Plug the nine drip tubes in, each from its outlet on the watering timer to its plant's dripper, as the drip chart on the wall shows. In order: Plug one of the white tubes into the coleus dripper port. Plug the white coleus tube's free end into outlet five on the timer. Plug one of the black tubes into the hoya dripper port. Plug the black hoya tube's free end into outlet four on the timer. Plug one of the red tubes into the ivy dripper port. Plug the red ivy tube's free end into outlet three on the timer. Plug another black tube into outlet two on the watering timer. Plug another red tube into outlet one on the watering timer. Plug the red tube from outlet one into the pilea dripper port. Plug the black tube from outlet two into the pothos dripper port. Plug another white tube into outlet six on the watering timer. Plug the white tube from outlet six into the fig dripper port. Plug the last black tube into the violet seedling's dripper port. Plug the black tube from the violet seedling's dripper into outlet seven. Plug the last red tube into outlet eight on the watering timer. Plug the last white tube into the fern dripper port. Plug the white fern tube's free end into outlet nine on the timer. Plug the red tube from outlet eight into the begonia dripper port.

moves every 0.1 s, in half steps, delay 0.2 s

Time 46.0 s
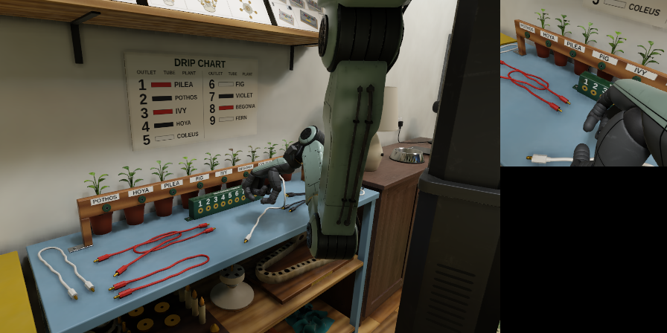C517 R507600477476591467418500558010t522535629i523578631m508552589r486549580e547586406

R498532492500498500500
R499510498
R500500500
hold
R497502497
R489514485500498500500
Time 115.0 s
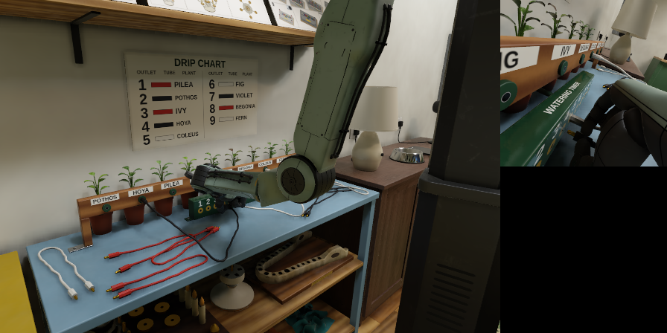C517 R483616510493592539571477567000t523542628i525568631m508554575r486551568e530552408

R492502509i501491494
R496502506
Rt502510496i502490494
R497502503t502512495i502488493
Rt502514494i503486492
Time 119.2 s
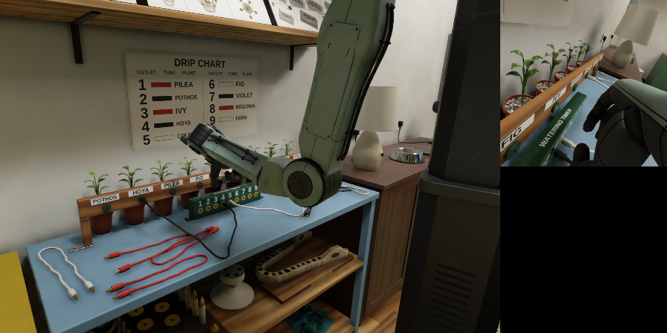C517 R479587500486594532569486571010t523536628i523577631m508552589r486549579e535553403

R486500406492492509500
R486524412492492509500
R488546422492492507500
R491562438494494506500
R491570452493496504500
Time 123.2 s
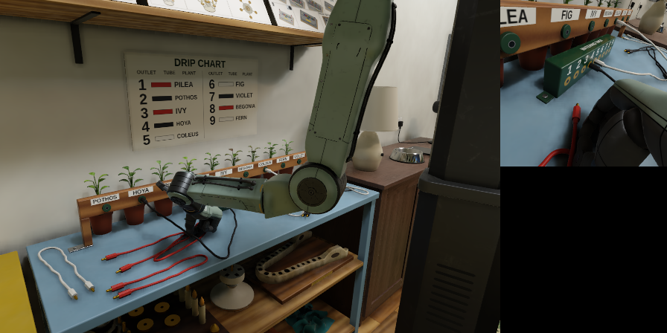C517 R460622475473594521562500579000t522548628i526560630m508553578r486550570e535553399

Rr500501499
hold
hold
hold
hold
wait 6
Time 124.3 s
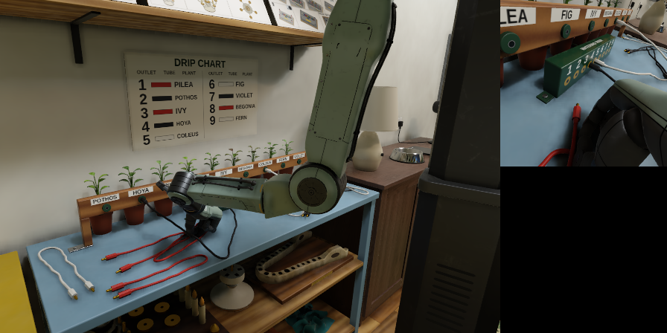C517 R460622474473594521562500579000t522548628i526560630m508554576r486551568e535553399

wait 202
Rt503515491i503487491m500500501r500500501
Rt501502498i500500497m500501504r500498505
Rt500490501i498515500m499499510r500500508
Rt500485501i498516501m499499511r500498510
Ri498515502m499499510r500498508
Rt500491500i499508501m500499507
Rt500495500m500500505
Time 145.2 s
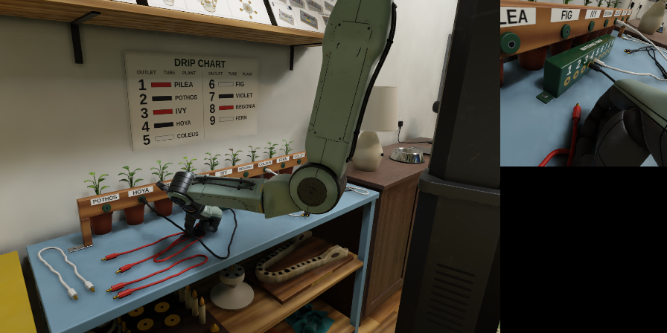C517 R460622474473594521562500579006t522538629i524574630m508552586r486550577e535553399

Rt501496500
R500486500m500501502
R500462500
R503436501500508500500t500501500m500500499
R508420499503518501500t499502500m500500498
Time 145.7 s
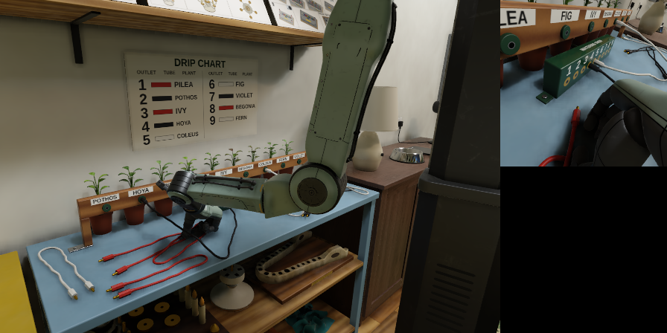C517 R460620474473594521562500579016t523531629i523580631m508552592r486548580e536553399

R510426499503528501500
R512448498503534501500m500500498
R513470500503534501500
R513484500500536500500
R515492500500536500500
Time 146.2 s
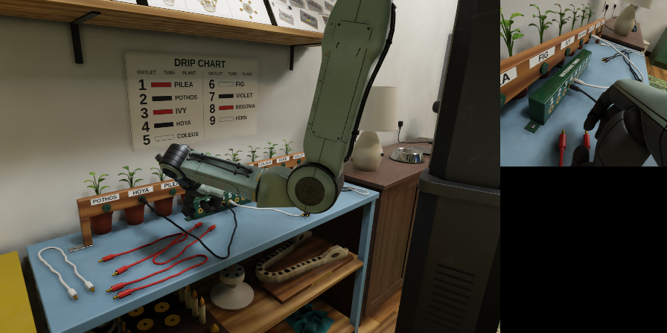C517 R463602474477593528578500563014t522533629i523580631m508552590r486548580e532553400

R515498500502536499500
R515504500504536499500
R512510498503536501500
R512518498503536501500
R513526500502536499500
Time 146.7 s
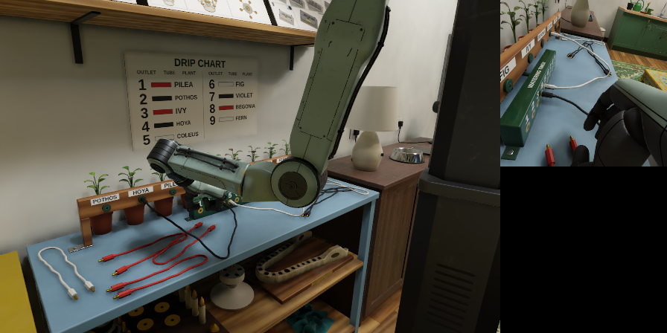C517 R467602474487592536594500533014t522533629i523580631m508552590r486548580e524551404

R513534500502530499500
R510536499500524500500
R506528498500516500500
hold
hold
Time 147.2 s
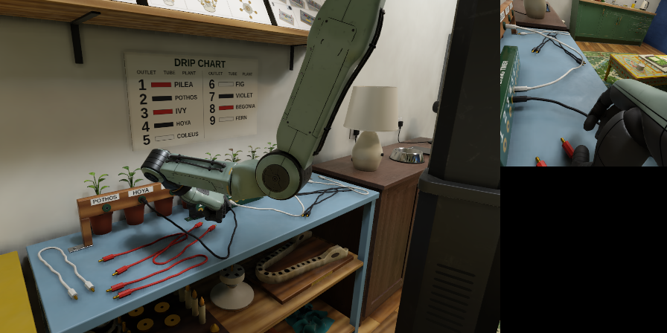C517 R471609474497591540600500506014t522533629i523580631m508552590r486548580e518549407

R501502502
R502520512498500507500
R501538523497500511500
R503542522499498511500
R500538515
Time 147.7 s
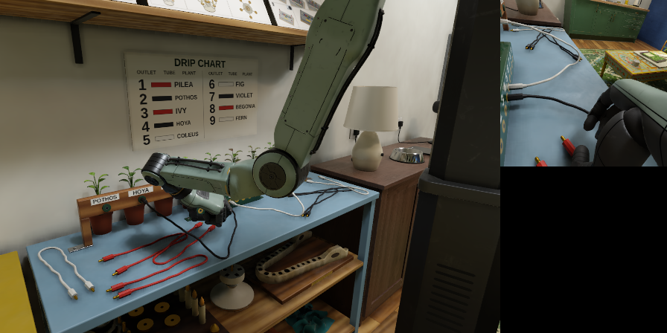C517 R471614476496592540600503503014t522533629i523580631m508552590r486548580e518549409

R502530506
R501522504501500502500
R501512502
R500504500
hold
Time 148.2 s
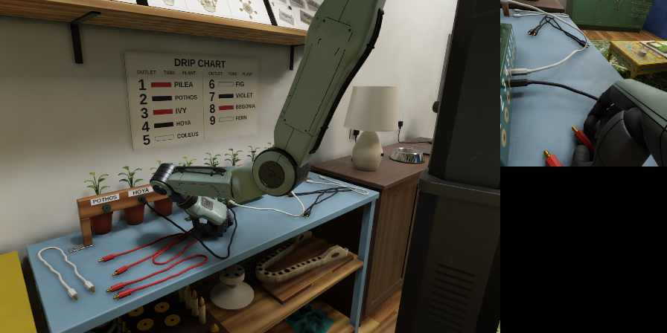C517 R471622479492591540600507504013t522533629i523579630m508552590r486548580e517548410

hold
Rt500503500i500498501
Rt500504500i500496501
Rt500504500
Rt500503500i500496500
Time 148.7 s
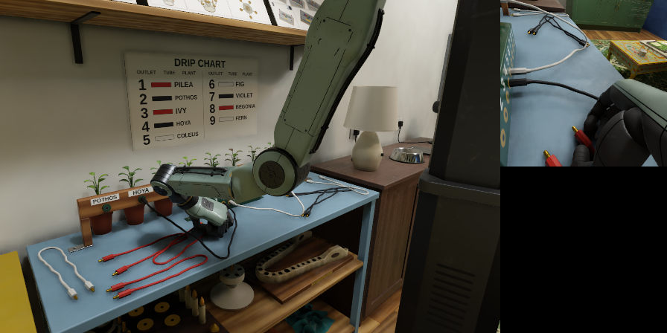C517 R471622479492591540600507504011t522535629i524578630m508552590r486548580e518549410

Rt500502500i500495500
Rt500502500
Rt500497500i500499501
Rt501504497i501496498m500500499r500500498
Rt501511494i502490494m500500496r500500496
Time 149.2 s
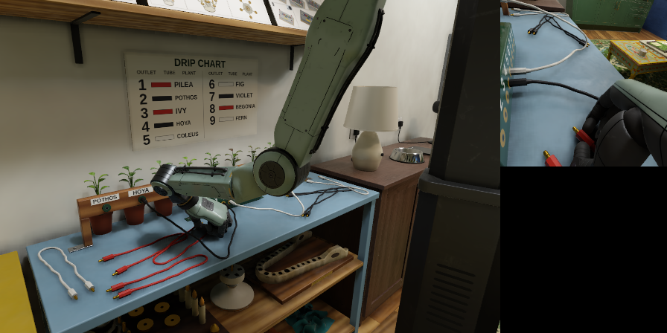C517 R471622479492591540600507504005t522538629i524572630m508552589r486548580e518549410

Rt502519491i503484491
Rt501514494i502487494m500500496r500500496
Rt501508498i501491497m500500496r500500497
Rt501503500i501495499m500500496r500500497
Ri501495498m500500496r500501497
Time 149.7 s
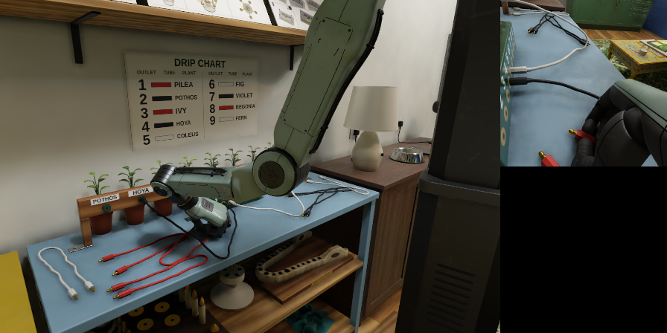C517 R471622479492591540600507504000t522543626i525569629m508552584r486548575e518549410

Rm500500496r500501497
Rt501507498i501493497m500500496r500501497
hold
R500496500m500501497r500501497
R500480500t502509497i502491496
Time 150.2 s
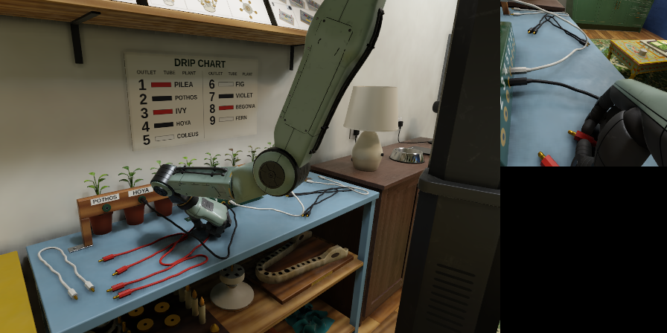C517 R471622479492591540600507504000t522542627i525569630m508552578r486549570e518549410

R503460503500496500500t502507498i502493497r500501498
R515438508500486500500i502492496m500501499r500502499
R526426510499476498500t502509497i501490495
R533420512499470498500t502511495i501488493
R538418515501468497500t502513494i502487493
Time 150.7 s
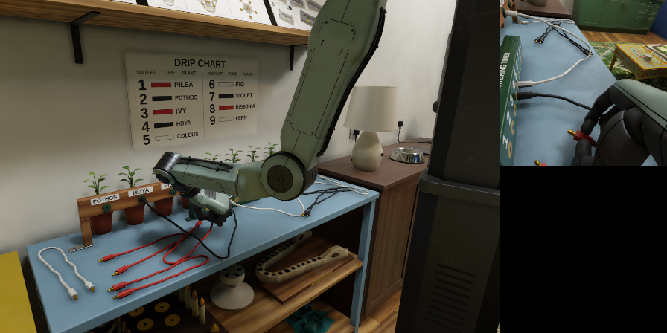C517 R474609480488592538599507514000t522542628i525568630m508554576r486552568e525551406

R539416517501464497500t502515493i503486492
R541414516501462497500t502516492i503484490
R543414518501464497500t503517491i503483489
R549422522502464499500t503518491i502482489
R562444530501464497500
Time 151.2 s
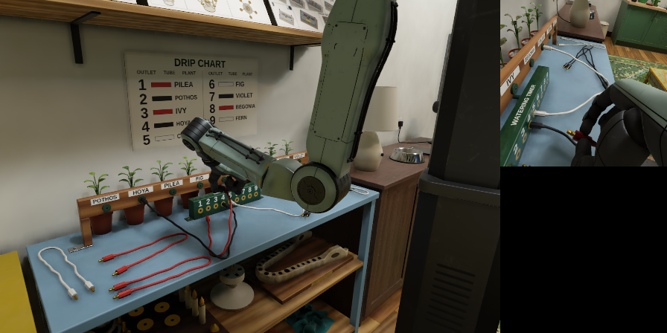C517 R484586484477592532588506546000t522543628i527568631m508554575r486552568e539554399

R573474537501468496500
R572520540503480497500
R563556541503492497500
R546574550503498495500
R520568561503500495500
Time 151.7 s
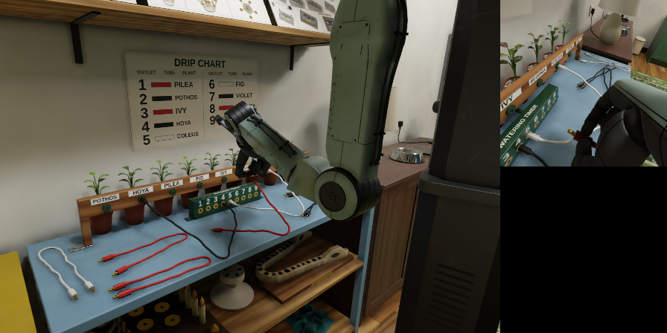C517 R500582493472593525575505566000t522543628i524568631m508554575r486552568e548554392

R475534565503498495500
R438502568501496496500
R424494564501496497500
R432504556501496497500
R450522541
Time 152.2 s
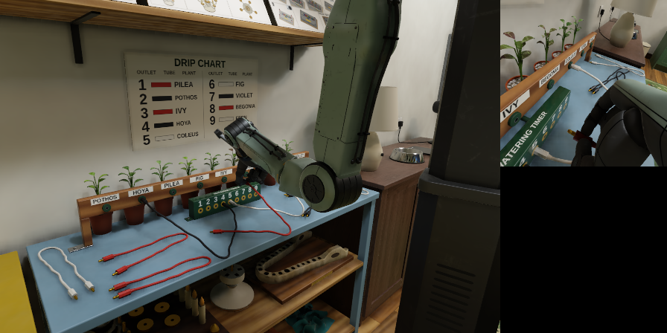C517 R494592512475593525573501568000t522543628i524568631m508554575r486552568e539553404

R469532529
R487522513
hold
Rt504516492i504484489
Rt503511495i503487492m500500499r500500499
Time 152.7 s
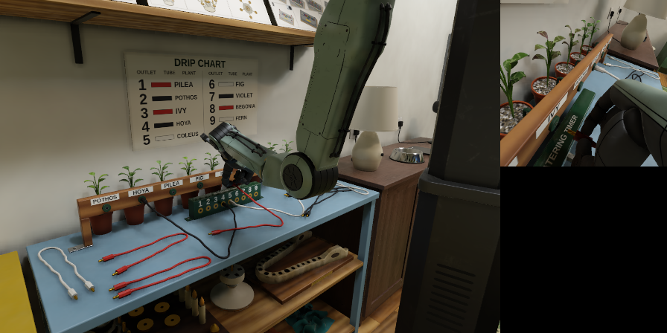C517 R486597518475594525572501569000t522543628i524568631m508554575r486552568e533552411

R499500503499500498500t502507497i502491495
R489500512496504495500
R483498518491508490500t502508497
R483498518493506492500t502509496i501490494m500500501
R486498515497502497500t502508497i501491495
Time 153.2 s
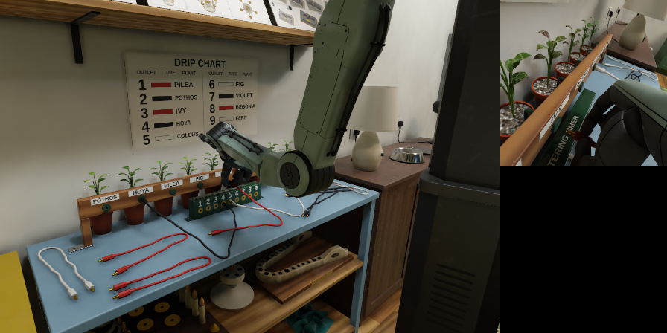C517 R485597520478595524574500568000t522543628i525568631m508554575r486552567e531551413

R491498511497502499500
R494498508
Rt502509496i502490494r500500501
R497500503t502511495i502488493
Rt503513494i503486492
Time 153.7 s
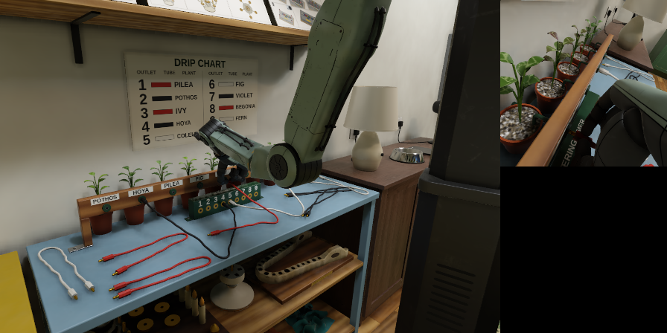C517 R482597523482596521575500566000t523542629i524568631m508554575r486552567e526548420

Rt503515493i503485490
Rt503517491i504483488
R496496506t503518491i503481487
R492494507
R492494507i504481488
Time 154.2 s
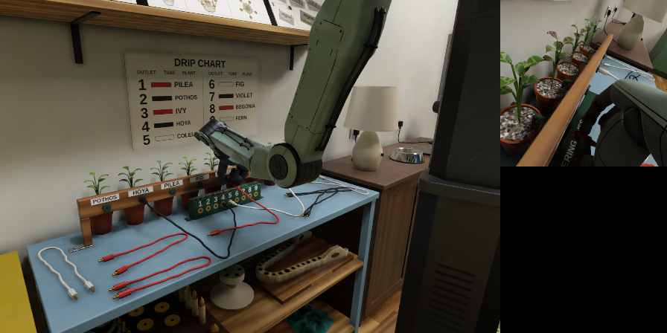C517 R482597523481596521576500566000t522543629i525568631m508554576r486552568e525548420

R492496507
R490496507
R488496508
R487496511
R485496511
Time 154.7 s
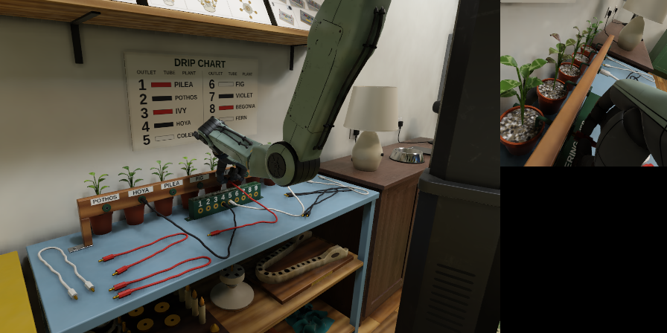C517 R481597524482596521576500565000t522543629i524568631m508554575r486552568e524548421

hold
hold
hold
hold
hold
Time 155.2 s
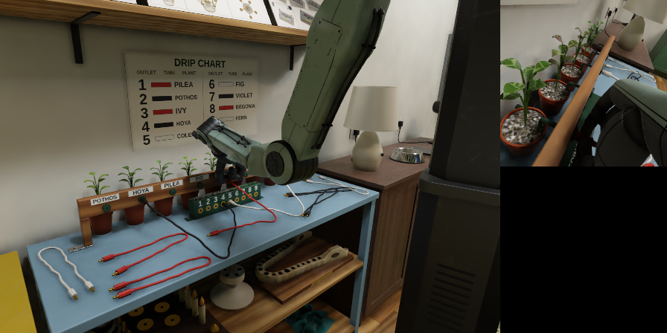C517 R481596525482596521576500565000t521544629i524568631m508554576r486552568e524547422

R497498499
R503500495
R504500494
hold
hold
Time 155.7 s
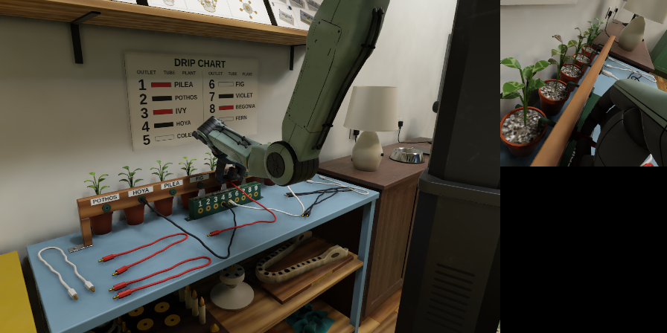C517 R481596524481596521575500566000t523543629i524568631m508554575r486552568e524548421

R499500498t502509496i502490494
Rt499500500i500499500
R498500501t500499500i500501500
R498500501t500499500
Rt501499500i500501500
R498500501t501499500
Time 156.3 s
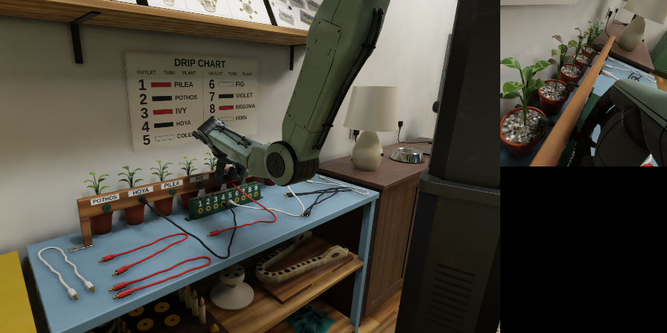C517 R481596524481596521575500566001t522542629i524569632m508554576r486552568e524548422

R498496501t500495500i499505499m500500501r500500501
R500490500t500492500i499509499m500499506r500498505
R504472494500498500500t499494500m500499507r500499506
R510456484500496500500t500498500i500503500m500500507r500499506
R520458464501484502500m500500507r500499506
R530468444503472501500t500501500i500498500m500499506r500498505
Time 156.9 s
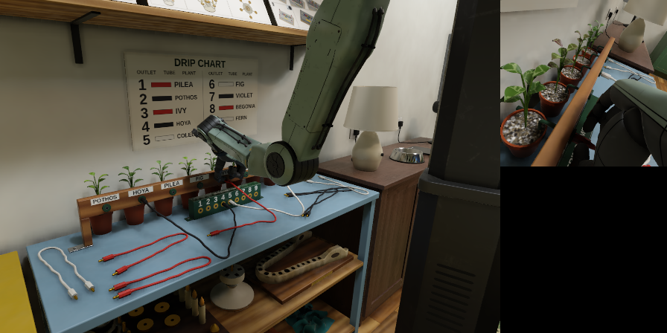C517 R481592524481596521575500567012t523535629i523579631m508553581r486551573e525548420

R534476436503468501500m500499505r500498504
R527484439501466502500
R519492448501464502500r500500502
R515496455501464504500m500500501r500500501
R511496461501464504500
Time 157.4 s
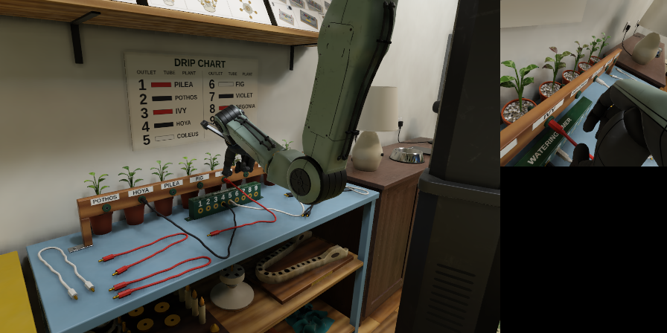C517 R488585510475595517557500582010t523536629i523577631m508552589r486548579e537553406

R509496462501464502500
R507498464501464502500
R506500467501464504500
R504500467499466504500
R504500467499466504500
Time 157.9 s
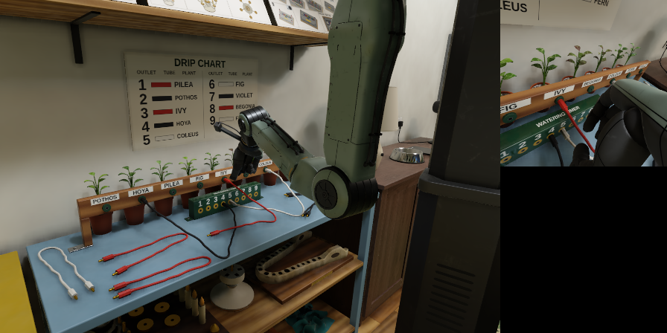C517 R490584497468595507521500598010t523536629i523577631m508552590r486548580e548554390

R503500470501464504500
R501502470501464504500
R501504470499466503500
R500506473499466503500
R498508473499464503500
